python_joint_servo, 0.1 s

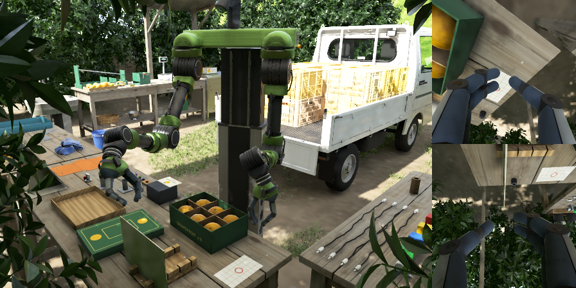R joints -4 37 75 19 -55 -141, 791 -48 1121, 25 69 -68, -94 33 -1, 30, tips 0 -24 145, 12 23 146, -12 23 147. L joints 2 -4 115 -34 -99 -94, 470 280 943, 20 -10 -97, -4 99 -11, 14, tips 0 16 145, 12 -15 147, -12 -15 147. Torso joints 716. Base. Camera 1523 578 1590, -87 -39 -30, -41 91 -1
right.servo_j([-0.071, 0.642, 1.308, 0.325, -0.958, -2.469])
right.gripper.move(0.030)
right.move_thumb(0.000, -0.024, 0.145)
right.move_index(0.012, 0.023, 0.146)
right.move_middle(-0.012, 0.023, 0.147)
left.servo_j([0.031, -0.072, 2.009, -0.601, -1.722, -1.640])
left.gripper.move(0.014)
left.move_thumb(0.000, 0.016, 0.145)
left.move_index(0.012, -0.015, 0.147)
left.move_middle(-0.012, -0.015, 0.147)
torso.move(0.716)
base.move(0.000, 0.000, 0.000)

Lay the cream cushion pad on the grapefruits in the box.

right.servo_j([-0.071, 0.643, 1.304, 0.326, -0.957, -2.470])
left.servo_j([0.032, -0.073, 2.007, -0.600, -1.719, -1.639])
left.gripper.move(0.013)
torso.move(0.691)
